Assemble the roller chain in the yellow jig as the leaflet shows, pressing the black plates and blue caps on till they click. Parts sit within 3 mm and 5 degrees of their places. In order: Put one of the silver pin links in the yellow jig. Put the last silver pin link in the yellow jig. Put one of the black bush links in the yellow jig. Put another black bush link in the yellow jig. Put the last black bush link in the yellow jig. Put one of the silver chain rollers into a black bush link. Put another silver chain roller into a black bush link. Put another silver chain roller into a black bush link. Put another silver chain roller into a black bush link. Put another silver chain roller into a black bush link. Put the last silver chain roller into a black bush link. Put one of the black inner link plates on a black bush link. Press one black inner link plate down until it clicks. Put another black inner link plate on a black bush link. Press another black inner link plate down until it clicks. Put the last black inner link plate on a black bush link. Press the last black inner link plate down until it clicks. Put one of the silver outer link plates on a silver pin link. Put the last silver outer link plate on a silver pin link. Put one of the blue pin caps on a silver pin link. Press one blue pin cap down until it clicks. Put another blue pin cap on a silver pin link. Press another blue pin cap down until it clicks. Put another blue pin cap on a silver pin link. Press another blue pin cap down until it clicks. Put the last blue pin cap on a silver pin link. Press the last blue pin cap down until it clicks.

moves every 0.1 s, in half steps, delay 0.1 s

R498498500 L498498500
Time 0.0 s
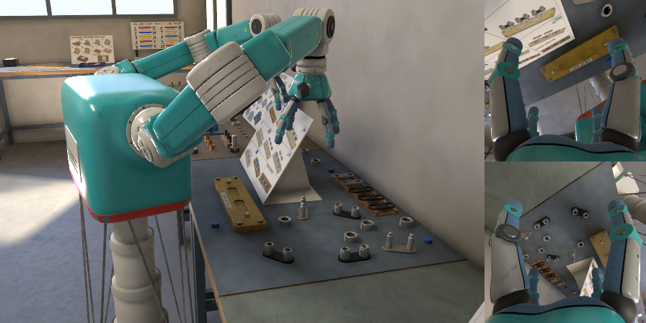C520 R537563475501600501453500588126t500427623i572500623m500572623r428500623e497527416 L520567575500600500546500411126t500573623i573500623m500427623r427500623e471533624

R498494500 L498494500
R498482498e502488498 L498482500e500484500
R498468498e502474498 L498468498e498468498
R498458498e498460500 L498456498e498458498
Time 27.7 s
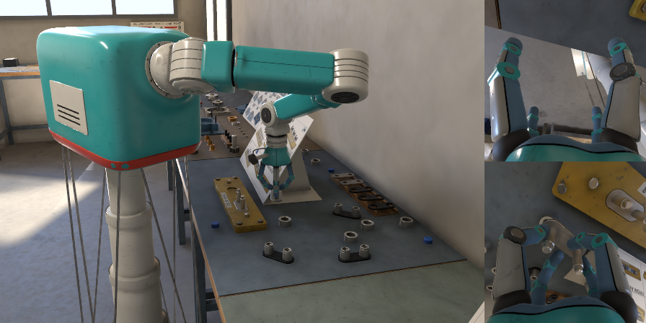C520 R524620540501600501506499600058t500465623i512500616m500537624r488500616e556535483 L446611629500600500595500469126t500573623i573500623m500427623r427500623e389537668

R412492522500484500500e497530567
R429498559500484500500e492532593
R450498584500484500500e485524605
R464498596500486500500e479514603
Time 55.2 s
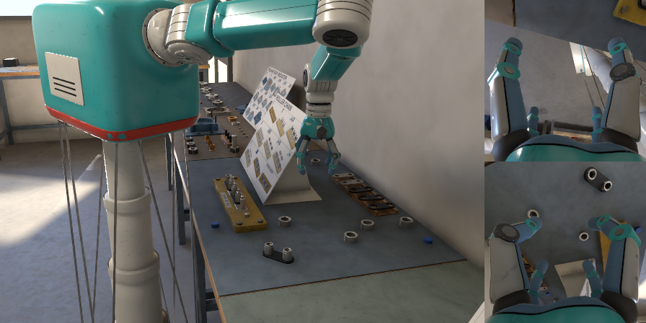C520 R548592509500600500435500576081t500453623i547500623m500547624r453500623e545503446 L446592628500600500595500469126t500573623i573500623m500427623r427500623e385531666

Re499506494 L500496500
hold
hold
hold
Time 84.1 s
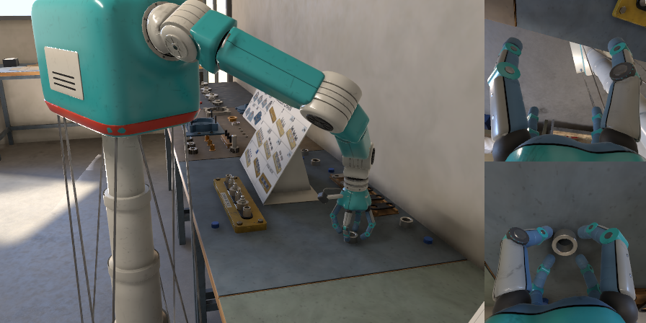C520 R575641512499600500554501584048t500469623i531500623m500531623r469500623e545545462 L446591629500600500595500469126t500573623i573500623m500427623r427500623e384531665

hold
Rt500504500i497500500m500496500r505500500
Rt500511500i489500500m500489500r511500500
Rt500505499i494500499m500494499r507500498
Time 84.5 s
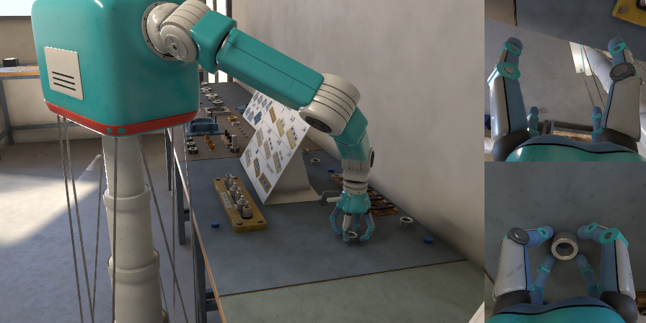C520 R574642512500600500554501584045t500471623i530500623m500529623r471500623e544545462 L446591628500600500595500469126t500573623i573500623m500427623r427500623e384531665

Rt500502500i498500500m500498500r503500500
Rt500504500i496500500m500496500r504500500
Rt500504501
Rt500504500
Rt500503498i496500498m500496498r505500498
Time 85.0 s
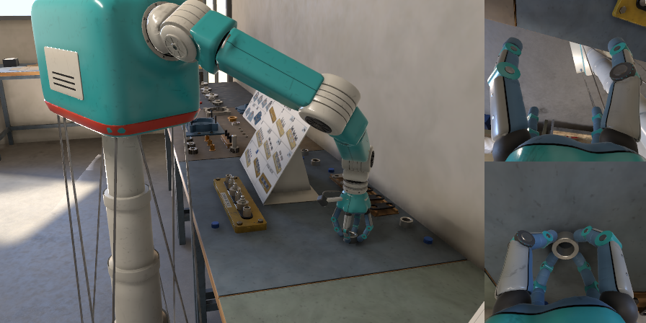C520 R574642512500600500554501584032t500477624i523500623m500523623r477500624e544545462 L446591628500600500595500469126t500573623i573500623m500427623r427500623e384531665

Rt500510495i487500494m500486494r515500493
Rt500515492i479500489m500479489r522500488
Rt500517492i477500488m500477488r524500487
Rm500477488
hold
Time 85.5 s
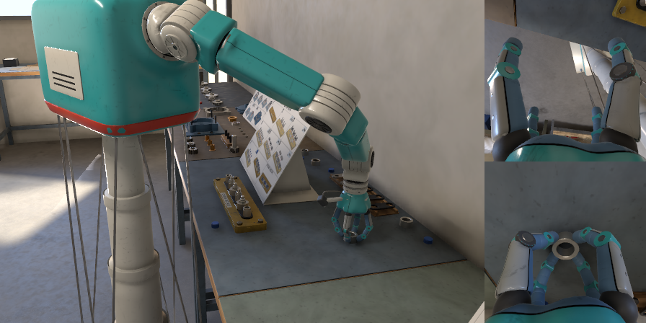C520 R574642512500600500554501584029t500479622i522500622m500521622r479500623e544545462 L446591628500600500595500469126t500573623i573500623m500427623r427500623e384531665

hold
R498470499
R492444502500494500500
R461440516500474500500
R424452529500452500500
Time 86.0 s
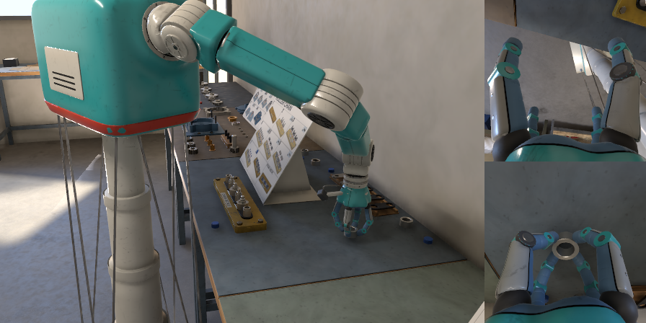C520 R574636512500600500552500585029t500479623i522500622m500521622r479500623e545542460 L446591628500600500595500469126t500573623i573500623m500427623r427500623e384531665

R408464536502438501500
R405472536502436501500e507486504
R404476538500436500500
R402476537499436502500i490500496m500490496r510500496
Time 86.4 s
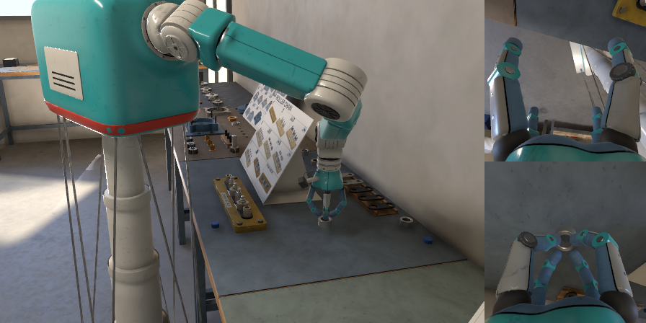C520 R555628519500600500513500599007t500489618i510500617m500509617r492500617e546537458 L446591628500600500595500469126t500573623i573500623m500427623r427500623e384531665

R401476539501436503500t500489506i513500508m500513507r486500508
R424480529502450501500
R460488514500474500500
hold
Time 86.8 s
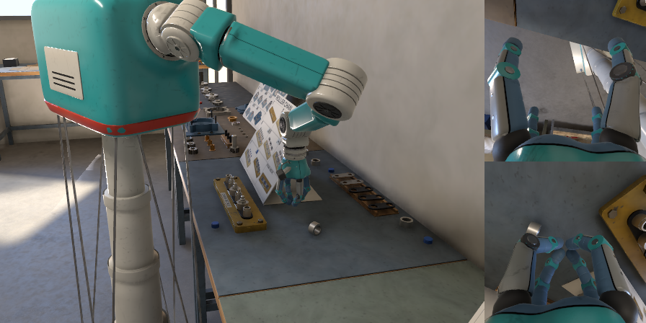C520 R536624527500600500468500595016t500485621i513500621m500514621r487500621e548538462 L446591628500600500595500469126t500573623i573500623m500427623r427500623e384531665

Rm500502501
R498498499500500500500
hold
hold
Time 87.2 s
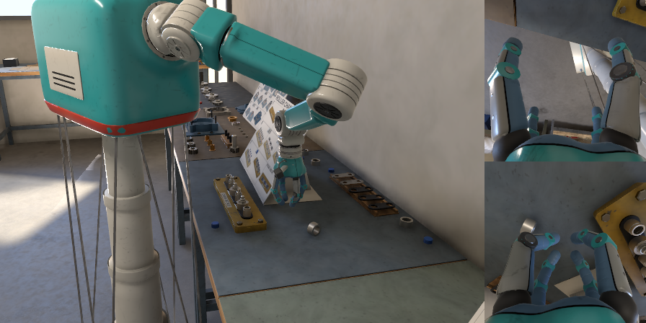C520 R534624527500600500465501594026t500481623i519500623m500520623r481500623e548538463 L446591628500600500595500469126t500573623i573500623m500427623r427500623e384531665

R513504494500494500500t500494500i506500500m500506500r494500500
R529508488500488500500t500487500i514500500m500513500r487500500
R536512485500484500500i513500500r487500500
R538512486500482500500
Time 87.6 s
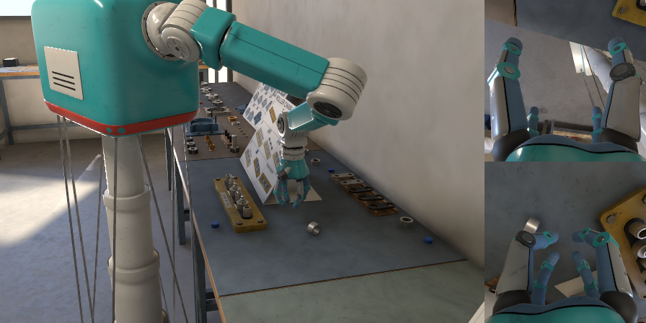C520 R537625526500600499461501592035t500476623i523500623m500524623r477500623e548538462 L446591628500600500595500469126t500573623i573500623m500427623r427500623e384531665

R538512486502482501500
R538512486502484501500
R534512484500484500500
R530510486500486500500
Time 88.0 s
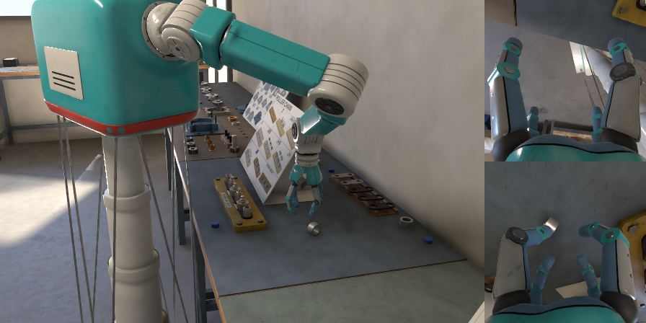C520 R546628523500600500449500586051t500468623i533500623m500532623r467500623e548536461 L446591628500600500595500469126t500573623i573500623m500427623r427500623e384531665

R517504492500492500500
hold
hold
R497512501
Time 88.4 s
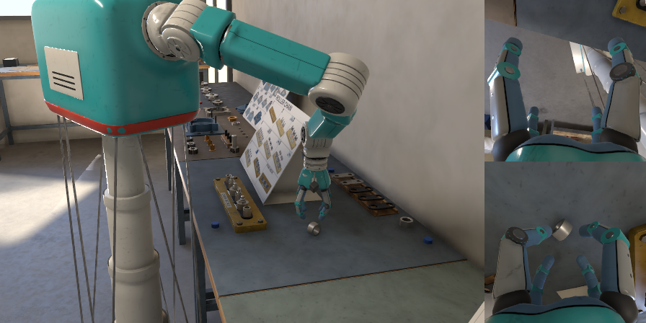C520 R550630521500600500443500582052t500468623i533500623m500533623r467500623e548536461 L446591628500600500595500469126t500573623i573500623m500427623r427500623e384531665

R499524502
R498528503
R498526503
R494516506
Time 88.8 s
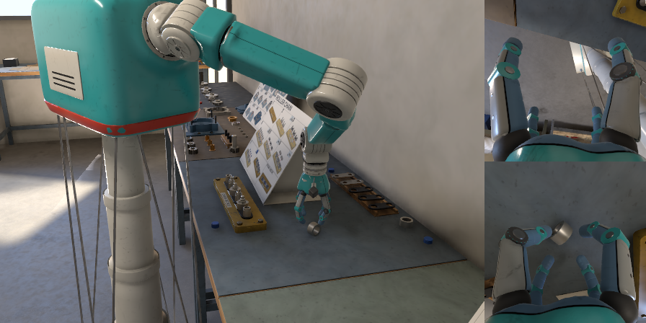C520 R550634522500600500443500583052t500468623i533500623m500533623r467500623e548539463 L446591628500600500595500469126t500573623i573500623m500427623r427500623e384531665

R490504508
R492496509
R492494509
R492492512
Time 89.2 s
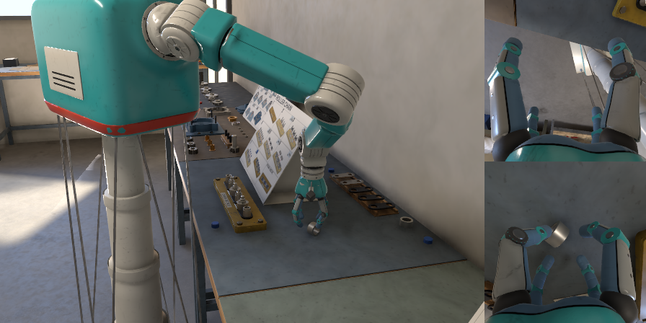C520 R549636524500600500444500583052t500468623i533500623m500533623r467500623e547541464 L446591628500600500595500469126t500573623i573500623m500427623r427500623e384531665

R492492512
R493494510
R492494509
R491494511
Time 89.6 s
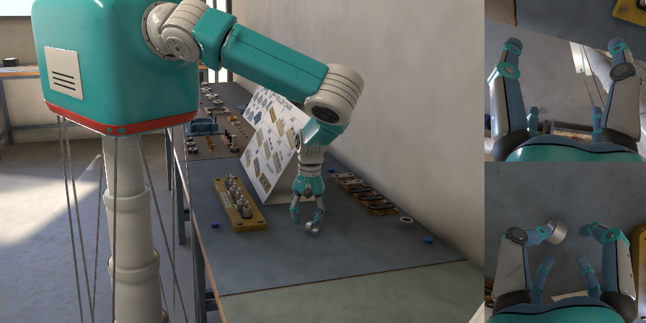C520 R547636526500600500444500583052t500468623i533500623m500533623r467500623e547541466 L446591628500600500595500469126t500573623i573500623m500427623r427500623e384531665

R491494511
R502492497
R511490483
R508492484
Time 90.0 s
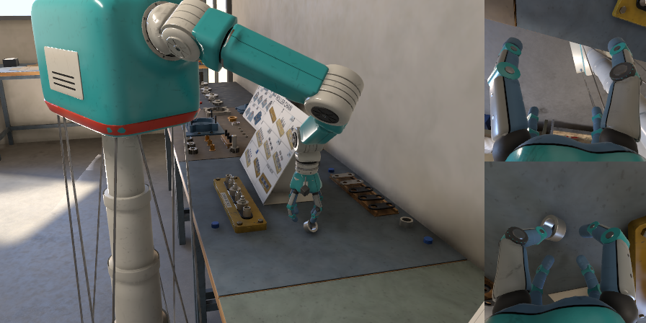C520 R546635527500600500443500582052t500468623i533500623m500533623r467500623e548541466 L446591629500600500595500469126t500573623i573500623m500427623r427500623e384531665

R503496492
hold
hold
R499512497
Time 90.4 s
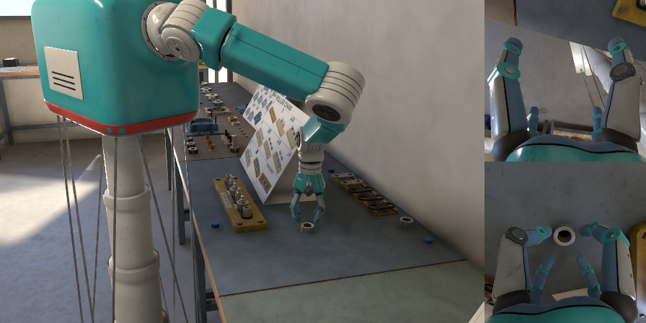C520 R547634525500600500444500583052t500468623i533500623m500533623r467500623e548540465 L446591628500600500595500469126t500573623i573500623m500427623r427500623e384531665

R499528497
R499536497
R499534497
R498520499
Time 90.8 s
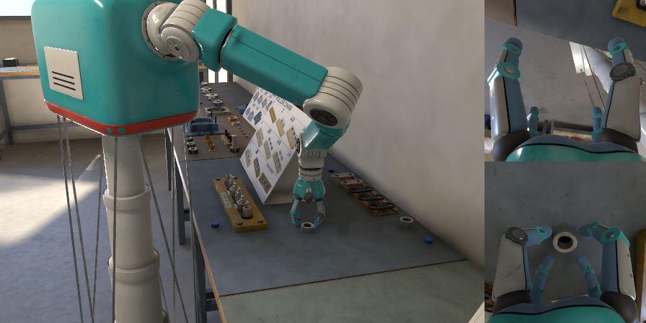C520 R548639525500600500443500583052t500468623i533500623m500533623r467500623e547543466 L446591628500600500595500469126t500573623i573500623m500427623r427500623e384531665

hold
hold
Rt500504500i496500500m500496500r505500500
Rt500512500i488500500m500488500r513500500
Rt500512500i488500500m500488500
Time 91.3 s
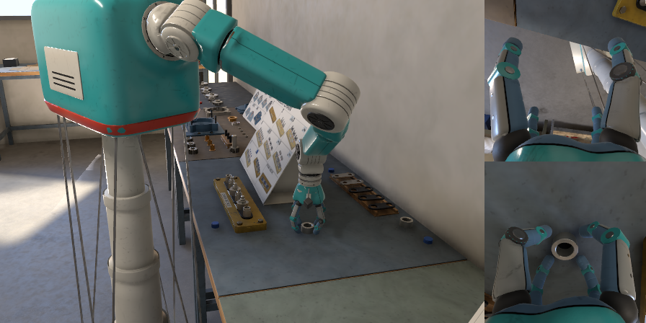C520 R548642525500600500444500583051t500468623i532500623m500532623r468500623e546545467 L446591628500600500595500469126t500573623i573500623m500427623r427500623e384531665

Rt500502499i496500499m500496499r504500499
Rt500507497i488500495m500488495r512500495
Rt500512494i483500492m500482491r518500491
Rt500515494i480500491m500480491r521500490
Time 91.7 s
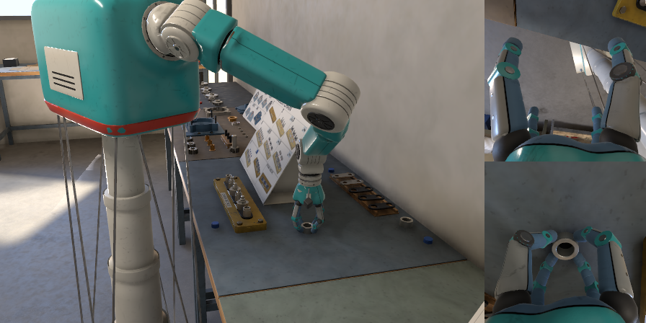C520 R548642525500600500444500583033t500477622i523500622m500523622r477500623e546545467 L446591628500600500595500469126t500573623i573500623m500427623r427500623e384531665

hold
Rt500510496i485500494m500485494r516500493
Rr515500493
hold
R498492499
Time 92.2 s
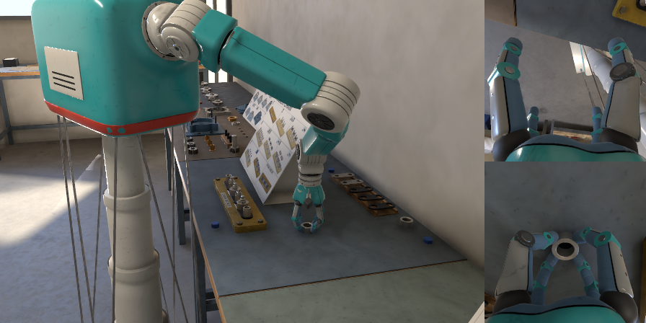C520 R548642525500600500444500583030t500478622i522500622m500521622r479500622e546545467 L446591628500600500595500469126t500573623i573500623m500427623r427500623e384531665

R497468501
R494444506500496500500
R467436522500486500500
R436440540500476500500t500512495i482500492m500483492r518500492
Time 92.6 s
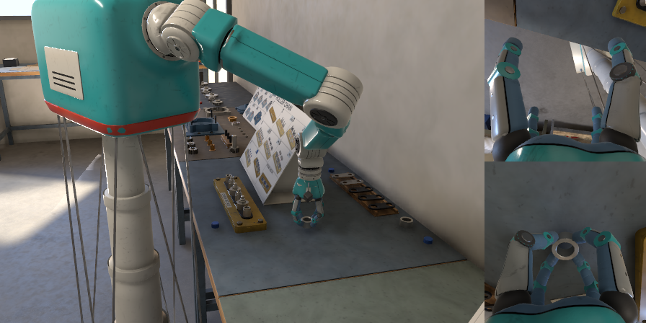C520 R547636526500600500442500582030t500478622i522500622m500521622r479500622e547542465 L446591628500600500595500469126t500573623i573500623m500427623r427500623e384531665

R420448551500472500500t500513493i480500490m500481490r520500490
R413456553500470500500t500515493i478500489m500478489r522500489e509504549
R410462554502466501500
R410468551502466501500
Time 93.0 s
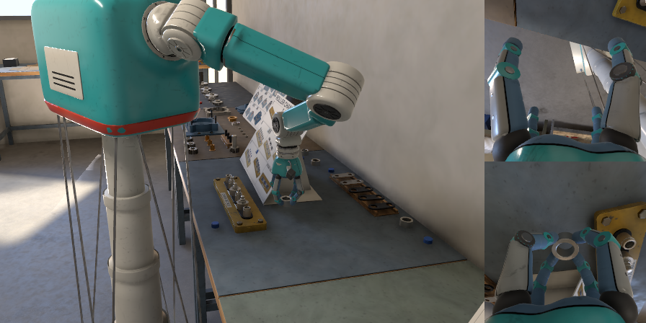C520 R531625535500600500427500569029t500479622i521500622m500521622r479500622e549541472 L446591628500600500595500469126t500573623i573500623m500427623r427500623e384531665

R406480527500462500500m500479489
R409494501499462502500
R434510481499470502500
R462522471500482500500
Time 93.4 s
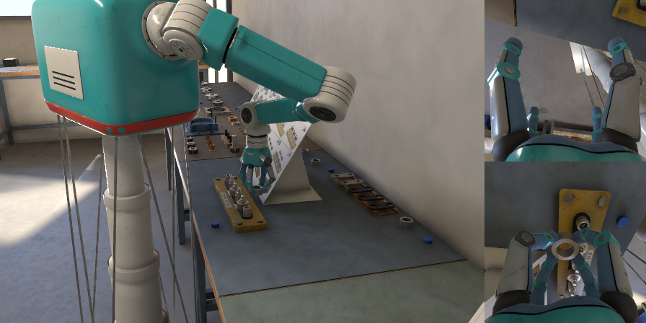C520 R511621541500600500411500546029t500479622i521500622m500521622r479500622e548545483 L446591629500600500595500469126t500573623i573500623m500427623r427500623e384531665

R483516479
hold
R501498498500500500500
hold
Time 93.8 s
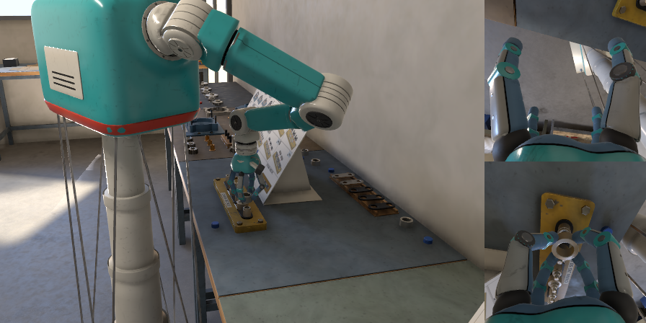C520 R506625537500600500408500538029t500479622i521500622m500521622r479500622e547548482 L446591628500600500595500469126t500573623i573500623m500427623r427500623e384531665

hold
R501510498
R501524498
R499532497
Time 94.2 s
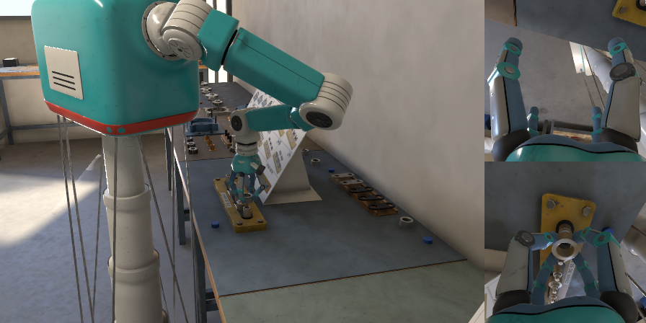C520 R506626537500600500408500538029t500479622i521500622m500521622r479500622e547548482 L446591628500600500595500469126t500573623i573500623m500427623r427500623e384531665

R499534497
R498532499
R498530499
R499518497
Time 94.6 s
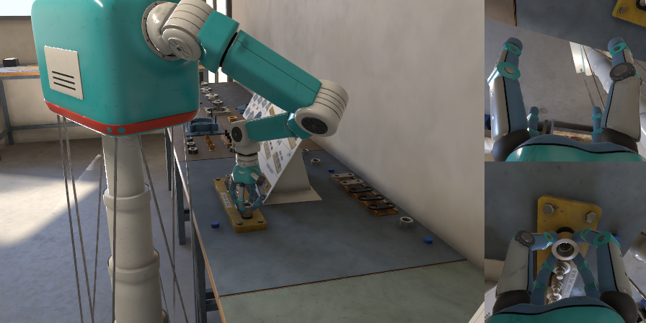C520 R506634537500600500408500538029t500479622i521500622m500521622r479500622e544552482 L446591628500600500595500469126t500573623i573500623m500427623r427500623e384531665

hold
hold
hold
R499498497t500508496i489500495m500489495r512500495
Rt500501500i499500500m500499500r501500500
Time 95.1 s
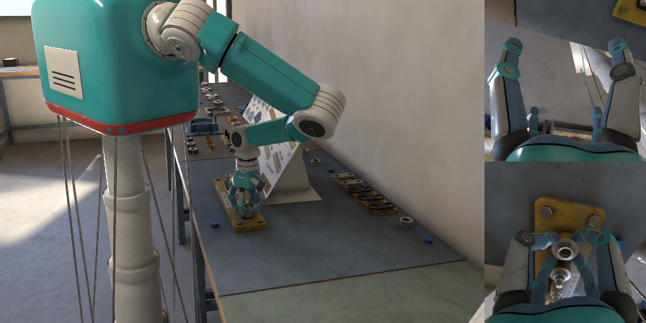C520 R506636537500600500408500538029t500479622i521500622m500521622r479500622e544553482 L446591629500600500595500469126t500573623i573500623m500427623r427500623e384531665

Rt500498500i501500500m500501500r499500500
Rt500497500i503500500m500502500r498500500
Rt500496500i504500500m500503500r497500500
Rm500503500r497500500
hold
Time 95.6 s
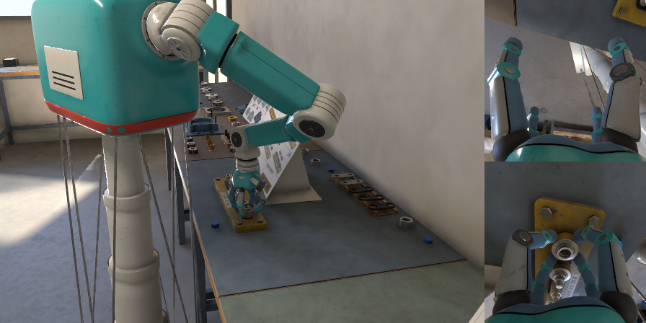C520 R506636537500600500408500538035t500476622i524500622m500524622r476500623e544553482 L446591628500600500595500469126t500573623i573500623m500427623r427500623e384531665

Rt500499500i502500500m500502500r497500500
Rt500498500i502500500m500502500
Ri502500500m500502500r498500500
R500482500r498500500
R500458500t500498501i502500501m500502501
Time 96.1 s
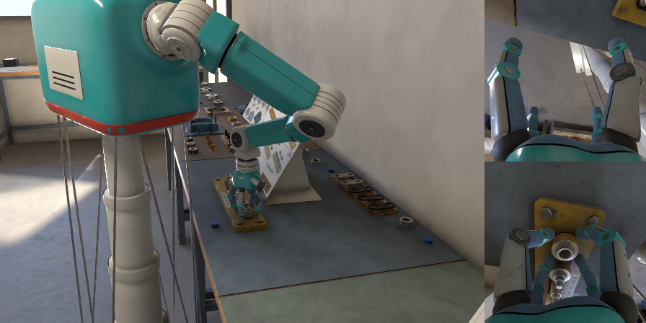C520 R506636537500600500408500538042t500472622i528500623m500528622r472500623e544553482 L446591628500600500595500469126t500573623i573500623m500427623r427500623e384531665

R493432500
R479412499
R469416499
R465434499
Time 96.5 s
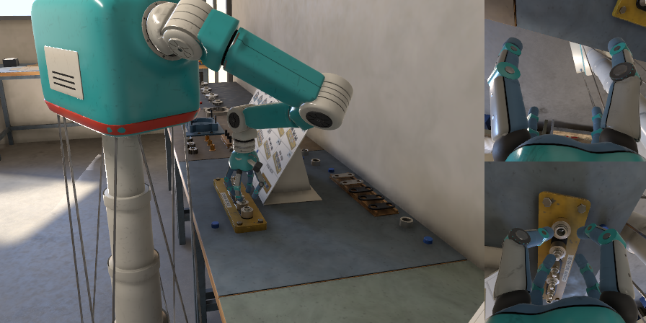C520 R504621537500600500408500538045t500471623i529500623m500529623r471500623e547548482 L446591628500600500595500469126t500573623i573500623m500427623r427500623e384531665

R471460498
R486482500
R497494501
hold
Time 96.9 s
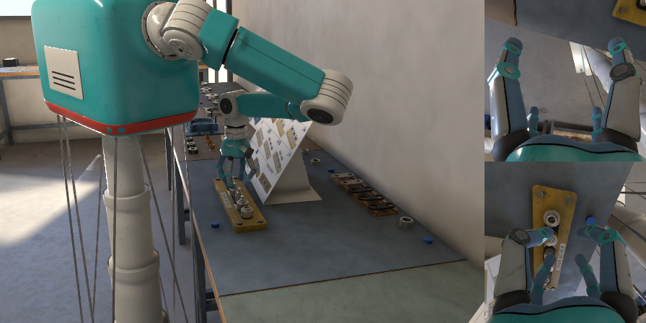C520 R499614537500600500408500538046t500470623i529500623m500529623r471500623e548547484 L446591628500600500595500469126t500573623i573500623m500427623r427500623e384531665

hold
B500500503
B500500513
B499500528
B499501543
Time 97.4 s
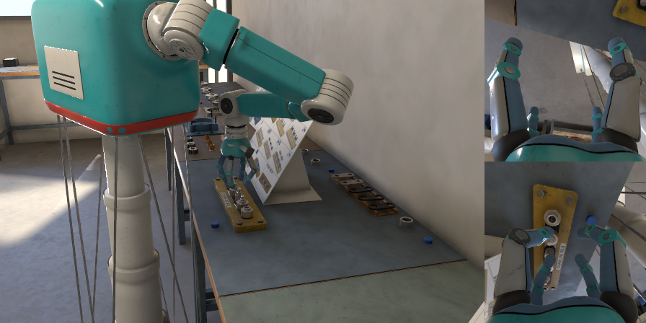C520 R499614537500600500407500537046t500470623i529500623m500529623r471500623e548547486 L445591629500600500595500470126t500573623i573500623m500427623r427500623e383531665

L494498498 B499502554
R499498502 B499503563
B499505570
R499498501500498500500 B499506574
